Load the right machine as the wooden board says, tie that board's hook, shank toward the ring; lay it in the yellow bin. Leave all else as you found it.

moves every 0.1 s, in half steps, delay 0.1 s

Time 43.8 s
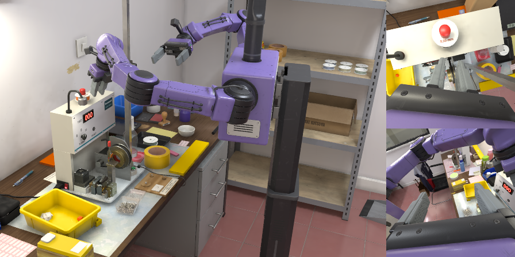C525 R475625658455529415413510549094e558609766 L413663662471592527572503569024e463622571

L588620458478536486495
L587622459478536486500
L588620458478538486496
L594616455479538488500
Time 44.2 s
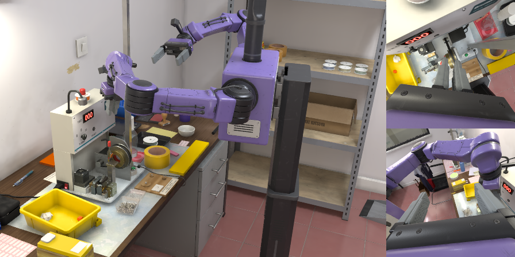C525 R476625658455529415413510549094e558609766 L427680655482596521584504554013e463627564

L596610454479538488500
L596610456481538489500
L595610461482540491492
L593612471484540490500e500544500
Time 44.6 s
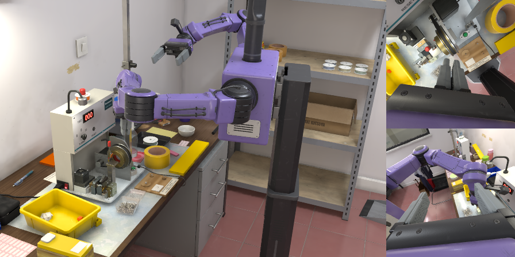C525 R476625658455529415413510549094e558609766 L441697649491599513593504536008e463631561

L587614478487542491500
L582616481488546493500
L575618482491548495500
L566622484492550497500
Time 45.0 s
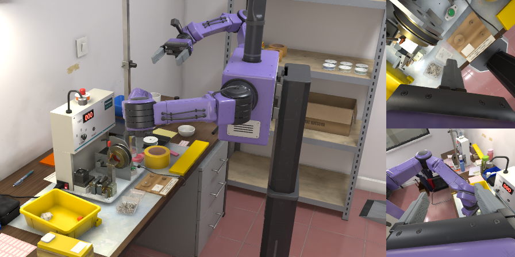C525 R476625658455529415413510549094e558609766 L453713645497600507598501517000e463638561

L557626488493552499500
L544632499493552499500
L535630508494550501500
L523598511496536500500
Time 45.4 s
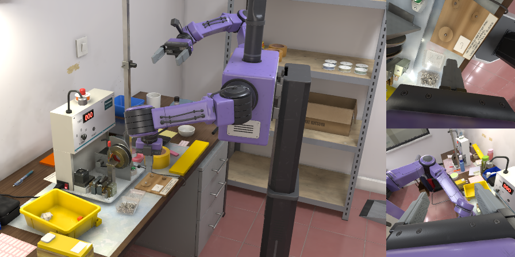C525 R476625658455530416413510549094e558609766 L464734643500600502599500487000e463645565

L512558507498522501500
hold
hold
hold
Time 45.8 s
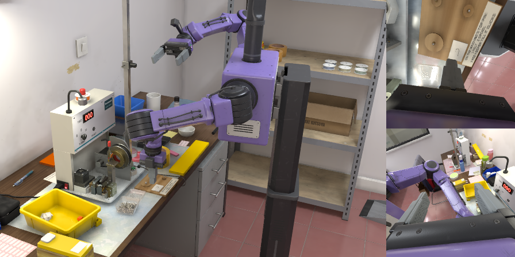C525 R476625658455529416413510549094e558609766 L466746644500600500596500472000e463651571

hold
L498524501
L499544503500498500500
L500550500
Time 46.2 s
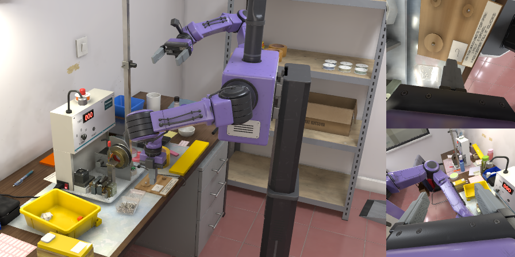C525 R476625658455529415413510549094e558609766 L466747644500600500596500471000e464651571

L500540500
L500524500
hold
hold
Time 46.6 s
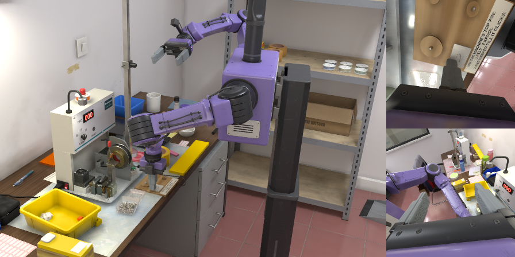C525 R476625658455529416413510549094e558609766 L466753644500600500596500472000e464655572

hold
L500502500
hold
L500504500
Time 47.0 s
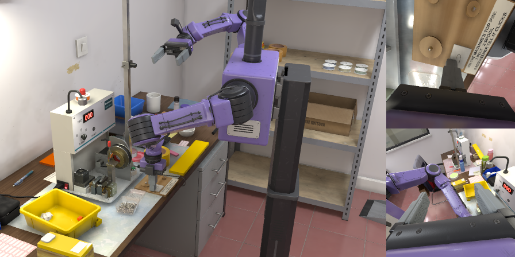C525 R476625658455529415413510549094e558609766 L466754644500600500596500472000e465655573

Le504508498
hold
hold
hold
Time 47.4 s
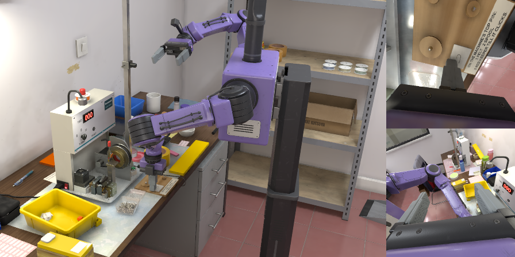C525 R476625658455529415413510549094e558609766 L466754644500600500596500472000e465656572

hold
L500502500
L500500500
L504500500
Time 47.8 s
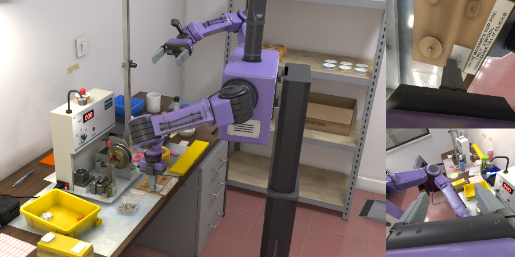C525 R476625658455529415413510549094e557609766 L466754644500600500596500472000e465656572

L509500500500494500500
L516500497500470500500
L521500492500440500500
L524500491500416500500
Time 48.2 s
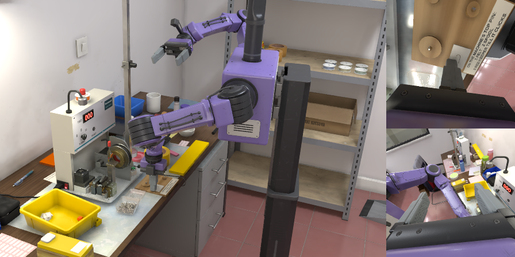C525 R476625658455529415413510549094e558609766 L467754644500600500597500475000e465656572

L524500491500404500500
L525500492500398500500
L527500496500398500500e518536478
L527500500500396500500
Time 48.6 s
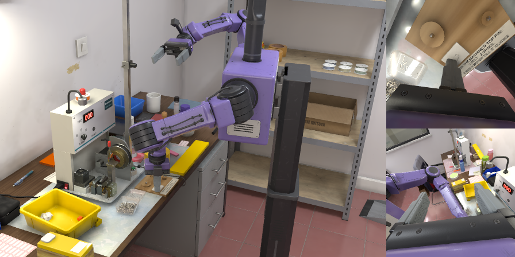C525 R476625658455529415413510549094e558609766 L471754643500600500598500521000e467660569

L528500502500396500500
L526500508500396500500
L525500510500396500500
L522502514500396500500
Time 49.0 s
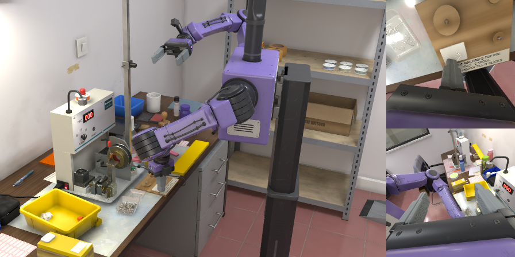C525 R476625658455529415413510549094e557608766 L475754643500600500573500569000e469665566

L520500515500402500500
L514496511500428500500
L511492508500462500514
L514486511500502500500
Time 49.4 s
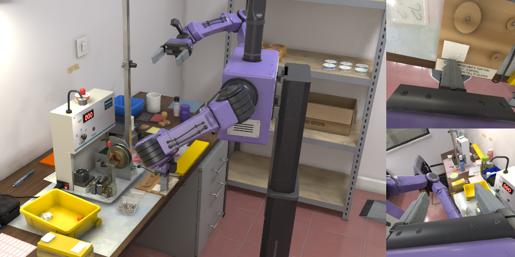C525 R476625658455529415413510549094e557608766 L478754645500600500529500596000e472670566

L519484517500532500500
L519486516498536501500
hold
hold
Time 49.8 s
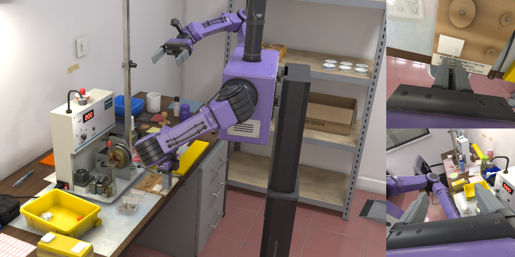C525 R476625658455529415413510549094e557608766 L480752647500600500535500594014e471669568

hold
hold
hold
L488500508500514500496
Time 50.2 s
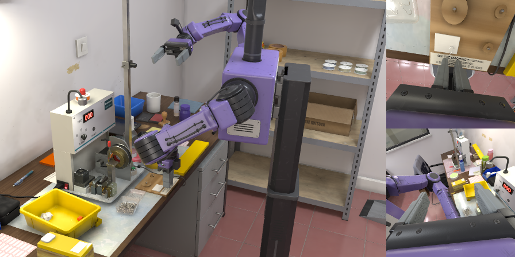C525 R476625658455529415413510549094e557608766 L481751648500600500539500592014e471669569

L478502515500528500494e497498512
L467502520500540500500
L464502522502544499500
L462502523502546499500
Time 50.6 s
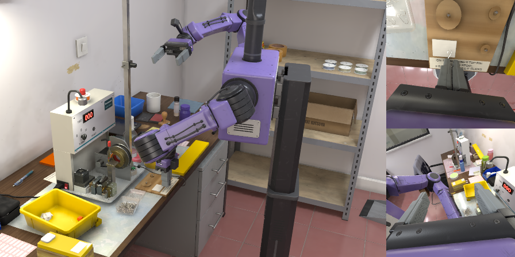C525 R476625658455529416413510549094e557608766 L479751649500600499549501587006e470668571

L462502523500546500494
L466504521500544500500
L469506519500538500500
L477512513500528500500
